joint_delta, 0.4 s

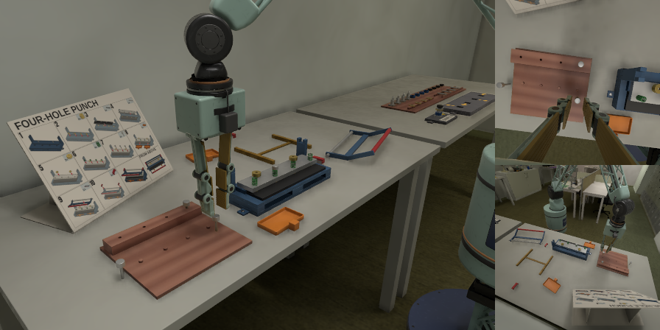R joints 34 43 92 0 45 56, 723 -476 86, -1 0 -100, -100 0 1, 30. Torso joints 37. Base. Camera 1211 102 486, -66 -65 -39, -70 71 0

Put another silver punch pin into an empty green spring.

R500504502501493509500
